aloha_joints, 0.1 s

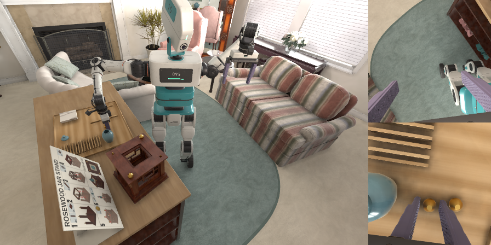R joints 100 116 -126 125 70 -71 78, 210 -479 820, 0 0 -100, -90 -43 0, 38. L joints 8 136 24 104 -36 102 -152, 298 324 1266, 0 0 -100, 0 -100 0, 128. Torso joints 390. Base. Camera 1126 -64 1716, -74 10 -67, 9 99 6
[0.136, 2.381, 0.420, 1.820, -0.621, 1.786, -2.656, 1.00, 1.740, 2.028, -2.191, 2.184, 1.222, -1.238, 1.362, 0.30, 0.390, 0.000, 0.000, 0.000]

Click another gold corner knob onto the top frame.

[0.136, 2.381, 0.420, 1.820, -0.621, 1.786, -2.656, 1.00, 1.739, 2.029, -2.190, 2.185, 1.222, -1.238, 1.365, 0.00, 0.390, 0.000, 0.000, 0.000]
